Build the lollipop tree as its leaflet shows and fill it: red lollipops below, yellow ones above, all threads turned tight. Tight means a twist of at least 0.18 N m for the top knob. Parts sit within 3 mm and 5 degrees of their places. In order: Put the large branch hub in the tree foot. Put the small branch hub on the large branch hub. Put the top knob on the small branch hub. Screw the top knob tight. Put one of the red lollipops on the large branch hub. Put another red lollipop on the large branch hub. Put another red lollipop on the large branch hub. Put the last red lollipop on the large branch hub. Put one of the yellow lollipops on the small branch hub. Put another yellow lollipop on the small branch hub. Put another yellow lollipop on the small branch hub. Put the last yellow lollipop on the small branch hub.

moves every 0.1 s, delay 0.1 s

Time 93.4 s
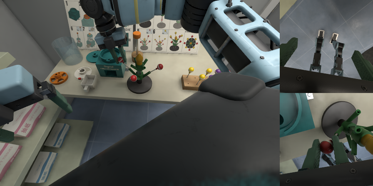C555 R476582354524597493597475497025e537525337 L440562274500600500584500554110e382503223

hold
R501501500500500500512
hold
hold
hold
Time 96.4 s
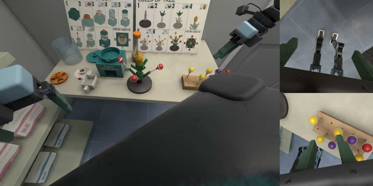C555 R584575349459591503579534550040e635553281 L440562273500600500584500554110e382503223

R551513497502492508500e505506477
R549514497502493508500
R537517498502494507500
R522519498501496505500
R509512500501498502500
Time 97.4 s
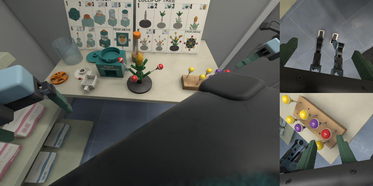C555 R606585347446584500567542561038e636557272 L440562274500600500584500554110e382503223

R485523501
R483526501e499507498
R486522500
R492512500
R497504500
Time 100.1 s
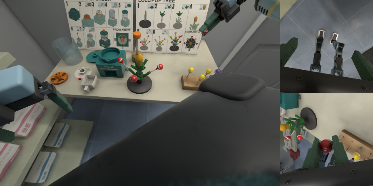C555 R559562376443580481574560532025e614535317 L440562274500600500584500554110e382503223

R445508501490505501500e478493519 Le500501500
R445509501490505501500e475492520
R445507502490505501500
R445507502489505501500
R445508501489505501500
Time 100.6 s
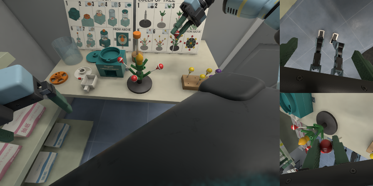C555 R530566377440575471575565513025e600532328 L440562273500600500584500554110e382503223

R445508501490505501500
R447509500491505501500e467501516
R459513495493504501500e478502510
R474516491496503500500e491504504
R489511493498501500500e498504501
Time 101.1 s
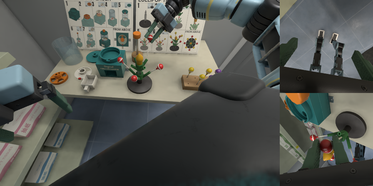C555 R504572376437569464575567497025e586533335 L440562273500600500584500554110e382503223

R498503497e500502500
Re500499500
hold
hold
R498503496
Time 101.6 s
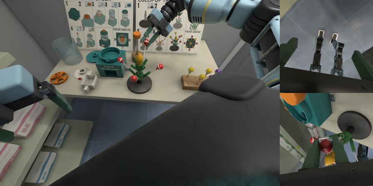C555 R502574375437569464574567496025e586533335 L440562274500600500584500554110e382503223

R495507492499501501500
R496509491
R498510491
R498513490
R497515489
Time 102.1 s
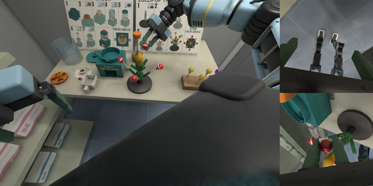C555 R500578371436568464574567494025e588535334 L440562274500600500584500554110e382503223

R498510493
hold
hold
hold
R500500500500500500512
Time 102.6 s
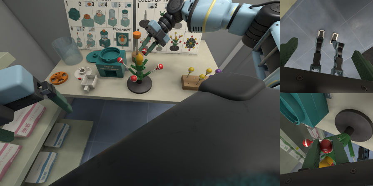C555 R499582368436568464574567494025e589536334 L440562274500600500584500554110e382503223

hold
hold
hold
R502498501
R510490505
R521483508501499500500
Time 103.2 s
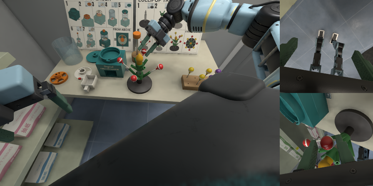C555 R500581369436568464574567494037e590536333 L440562274500600500584500554110e382503223

R535485503505496499500
R546492496510493498500
R551499489513491498500
R552504485514491498503
R552507484515490498500
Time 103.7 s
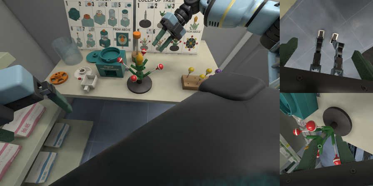C555 R522576367441574468575565512037e606536324 L440562274500600500584500554110e382503223

R552507484515490497500
R551506484514490497500
R551506484514490497500
R551506484514490498500
R549507485514490498500e526515462 Le500500500
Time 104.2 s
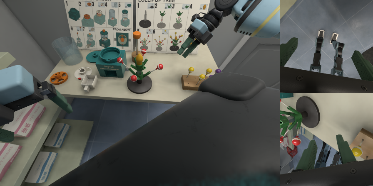C555 R550580358450584480573554543040e624541304 L440562274501600500584500554110e382503223

R536511487511492498500
R522514490508495498500
R510511495504497498500
hold
hold
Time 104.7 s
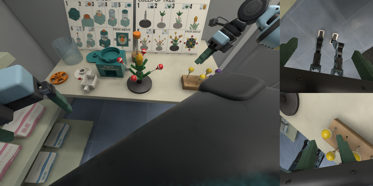C555 R564585353454588488568544558040e630545294 L440562274500600500584500554110e382503223

R500500500
R499502499500500500497
R493513498499501501500
R487524498
R485527498
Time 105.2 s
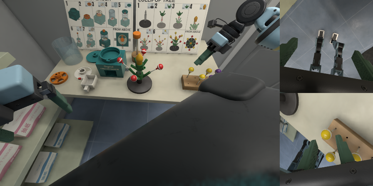C555 R562588352453587488569545557037e630545295 L440562274500600500584500554110e382503223

R487522497
R493513498
hold
hold
R500500500500501500483
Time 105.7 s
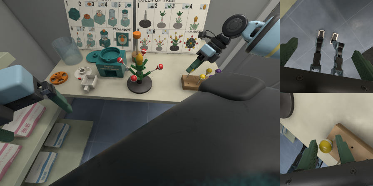C555 R557596351453587488568545557037e629545296 L440562274500600500584500554110e382503223

hold
hold
hold
hold
hold
R500486500
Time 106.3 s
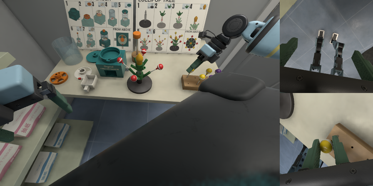C555 R557596351453587488569545557025e629545296 L440562274500600500584500554110e382503223

R499471499
R493463494501499498500
R485463489502499497500
R476467483503500494500
R469472478504500493500
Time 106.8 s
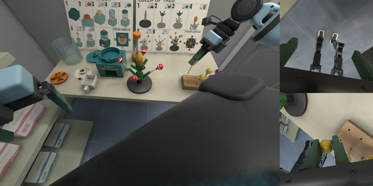C555 R551579347457590491571540558025e628543298 L440562274500600500584500554110e382503223

R465474476505500492500
R464475477505500492500
R462477478505499492500
R460478480505499491500
R458480483505500491500e461471537
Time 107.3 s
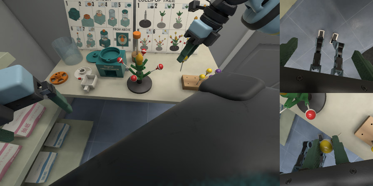C555 R531565335472596499575522562025e617535314 L440562274500600500584500554110e382503223

R456483486505500491500e455466536 Le499503501
R454486489506500491500e448465533
R452489491506500491500e441468530
R451491495506500491500e437468524
R451496499506500491500
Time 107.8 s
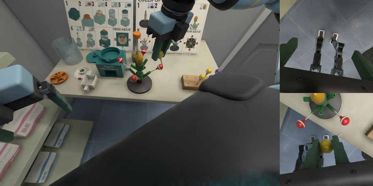C555 R506558330489599510578502563025e588517331 L440562274500600500584500554110e382503223

R450499502506499491500
R449501504505499491500
R450503506505500491500
R453506507506500492500
R468512509505500494500
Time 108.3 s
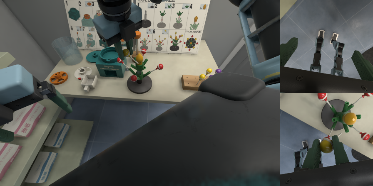C555 R479559332507598520576482562025e552509334 L440562273500600500584500554110e382503223

R484516510503499496500
R495512508
R499504503501500499500
Re500495498
R500499500500500500500
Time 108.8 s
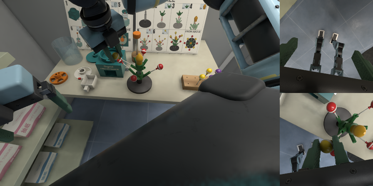C555 R475563335511597523575476562025e545510334 L440562273500600500584500554110e382503223

hold
R501501501
R503504502499501501500
R504506503498501501500
R505508504498501501500
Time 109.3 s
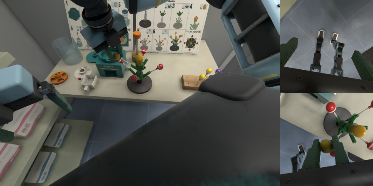C555 R476565336510597522576478562025e547510335 L440562273500600500584500554110e382503223

R506509505
R508511505
R509512505
R506508504
hold
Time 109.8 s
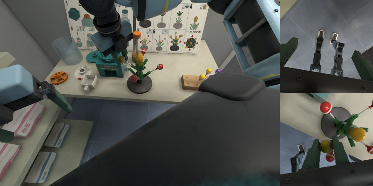C555 R480570338510597521576479562025e551514336 L440562273500600500584500554110e382503223

hold
hold
R500499500500500500512
hold
hold
hold
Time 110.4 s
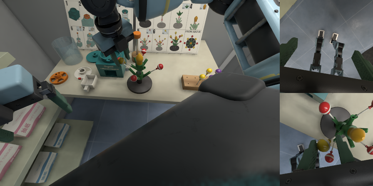C555 R480570339510597520576480562037e551514336 L440562273500600500584500554110e382503223

R499492498
R498478495
R508471491499498501500
R525475487497496502500
R541485489496494503503e547498498
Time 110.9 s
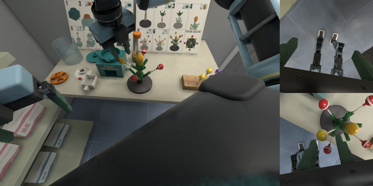C555 R484560335508598519575482564037e557510335 L440562273501600500584500554110e382503223

R550497494495492504500e558507497
R553505498494492504500e563517495
R553510501493492504500e561523491
R553513504493492503500e562526486
R552514505493492504500e558528481
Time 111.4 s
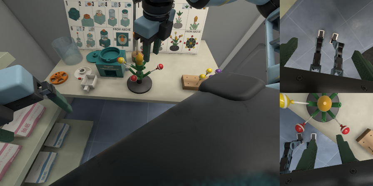C555 R511562334498600509565495576040e589519331 L440562273500600500584500554110e382503223

R552515506494492504500e555529476
R551515508494492504500e552527471
R550516508494492503500
R550516508494492503500
R550516508494492504500
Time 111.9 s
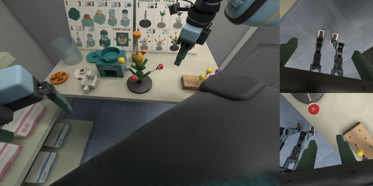C555 R539570337490599496553509585040e616534315 L440562273500600500584500554110e382503223

R551516508494492504500
R551515508494492503500
R550515508494492504500
R542517506495493503500
R530520503497495502500
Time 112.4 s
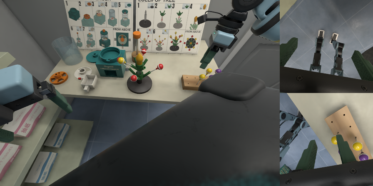C555 R565579341483597483539522589040e628543298 L440562273500600500584500554110e382503223

R517517501498497501500
hold
R501502500
hold
hold
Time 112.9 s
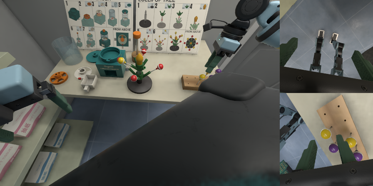C555 R570584341483597481536524590040e630544295 L440562273500600500584500554110e382503223

R496513498500500500497e499504499
R493526496e501504498
R494529494e501505496
R496524495500501500500e501501498
R497514497e501499498
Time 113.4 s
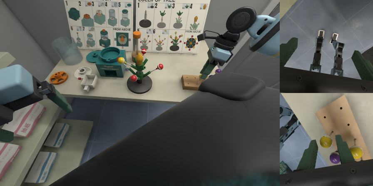C555 R568595339483597481537524590037e630546294 L440562273500600500584500554110e382503223

Re500501499
R500500500
R500500500500500500483
hold
R500500500
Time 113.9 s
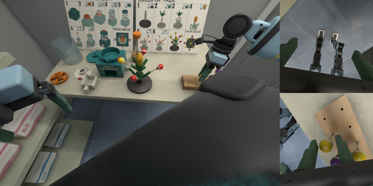C555 R567596339483597481537524590026e630546294 L440562274500600500584500554110e382503223

hold
hold
hold
R500485500
R499470501
R489463505497501504500
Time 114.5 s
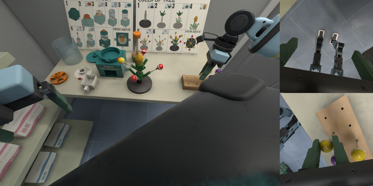C555 R567590339483597481537524590025e630545294 L440562273500600500584500554110e382503223

R476463510494502508500
R465469516491502511500
R457474519489503514500
R454477521489504515500
R453477521489505515500
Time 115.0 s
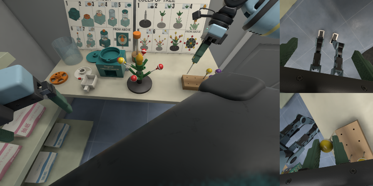C555 R548573348462587468534546582025e621539309 L440562273500600500584500554110e382503223

R454476521489505515500
R454476522489505516500
R454476522489505516500e473489525
R456478520489504515500e473490523
R462489513492503511500
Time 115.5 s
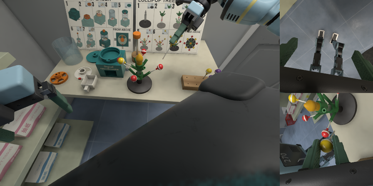C555 R524561360438565456524570567025e606534324 L440562274500600500584500554110e382503223

R470502505495503507500
R483503501498502504500
hold
R500500500
hold
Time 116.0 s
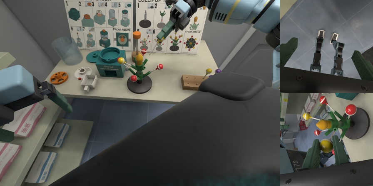C555 R515562361432558455521574564025e602534326 L440562274500600500584500554110e382503223

R500501499
R498504497499499500500
R495508495
R493511494
R492512494499500500500
R491513495
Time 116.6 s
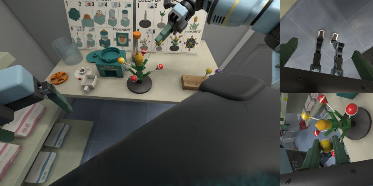C555 R513565359433558454521575563025e601535327 L440562274500600500584500554110e382503223

R490514494
R494510496
R498503499
hold
hold
R500500500500500500512
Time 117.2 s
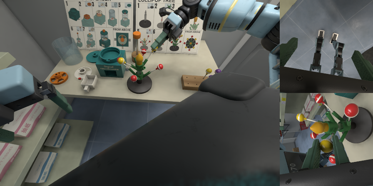C555 R510570357433557453521575562025e601536327 L440562274500600500584500554110e382503223

hold
hold
hold
R506496504
R516488510
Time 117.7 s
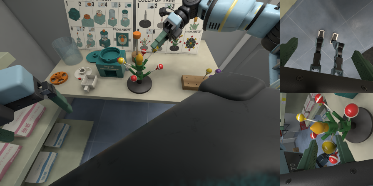C555 R510570357433557453521575562037e601536327 L440562274500600500584500554110e382503223

R528487511502501499500
R541494506504502497500
R549502500505504495500
R551509495506505494500
R551513493506505493503
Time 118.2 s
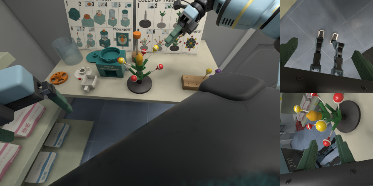C555 R530567360434563460527570566037e613537318 L440562274500600500584500554110e382503223

R551514492506505493500
R551514492507505493500
R551514492507505494500e525511465
R551513492506505494500e522514467 Le499502500
R551513492506505493500
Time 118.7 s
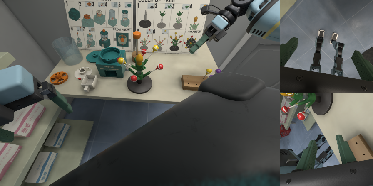C555 R558574355439575475542558570040e628543299 L440562273501600500584500554110e382504223

R550513493506505493500
R551514492506505493500
R543515493506505494500
R529518494505503496500e507509478
R514515496503502497500
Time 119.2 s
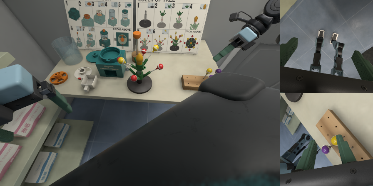C555 R583581351446583489554545571040e634548283 L440562273500600500584500554110e382504223

R505507498
hold
hold
hold
R492513500499500500497
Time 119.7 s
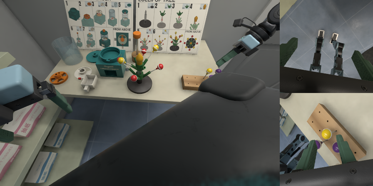C555 R585584350447585491556542572040e635549281 L440562273500600500584500554110e382504223

R485525499
R483528498
R486523497
R492513498
hold
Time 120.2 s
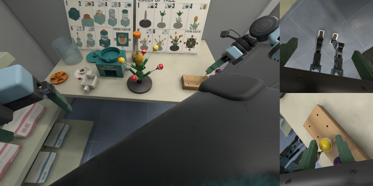C555 R578596349447584490556543571037e635548282 L440562273500600500584500554110e382504223

hold
R500500500499500500483
hold
hold
hold
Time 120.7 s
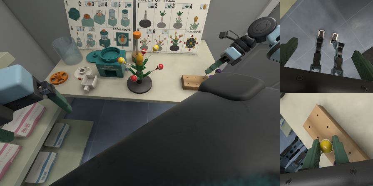C555 R578596349447584490556543571025e635548283 L440562273500600500584500554110e382504223

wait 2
R500486500e500503499
R499472500e500502500
R490465503499502498500e497497510
R479466507498505496500
R467472513496508494500
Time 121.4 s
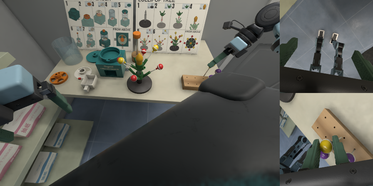C555 R574582351449586491559543568025e633547287 L440562273500600500584500554110e382504223

R460479517495510493500
R456483518495511492500
R455483517495511492500
R455482517494511492500
R455482518495512492500
